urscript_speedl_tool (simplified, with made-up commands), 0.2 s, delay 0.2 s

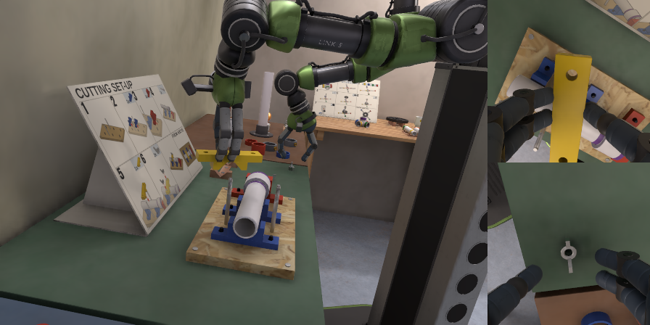R 198 302 1078, -4 99 9, -99 -6 15, 49, tips 0 -34 146, 12 33 147, -12 33 147. L -19 183 629, 2 100 -8, -29 8 95, 24, tips 0 20 145, 12 -20 147, -12 -20 146. Base. Camera 1135, 3 31 95, 99 -11 0

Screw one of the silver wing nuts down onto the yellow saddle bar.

right: speedl(in_tool([0.000, 0.000, 0.000, 0.00, 0.00, 0.00]), a=5)
right: rq_move(156)
right: set_thumb([0.000, 0.000, 0.000])
right: set_index([0.000, 0.000, 0.000])
right: set_middle([0.000, 0.000, 0.000])
left: speedl(in_tool([-0.076, -0.012, 0.039, 0.03, 0.03, 0.64]), a=5)
left: rq_move(236)
left: set_thumb([0.000, 0.000, 0.000])
left: set_index([0.000, 0.000, 0.000])
left: set_middle([0.000, 0.000, 0.000])
set_base([0.000, 0.000, 0.00])
